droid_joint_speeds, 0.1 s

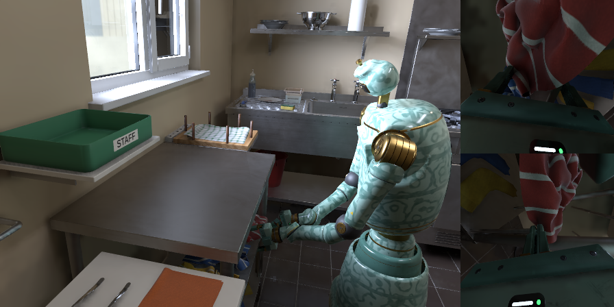R joints 17 4 -43 65 -72 -43 26, 528 -84 532, 93 1 -37, 37 0 93, 2. L joints 29 1 -45 54 -67 -42 27, 599 80 544, 93 1 -37, -37 -1 -93, 92. Torso joints 196. Base. Camera 377 1332 1413, 23 -91 -34, -97 -25 3

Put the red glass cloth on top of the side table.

[-0.08, 0.05, 0.03, 0.17, 0.08, 0.00, -0.13, 1.00, 0.00, 0.00, 0.00, 0.00, 0.00, 0.00, 0.00, 0.16, 0.000, 0.000, 0.000, 0.00]
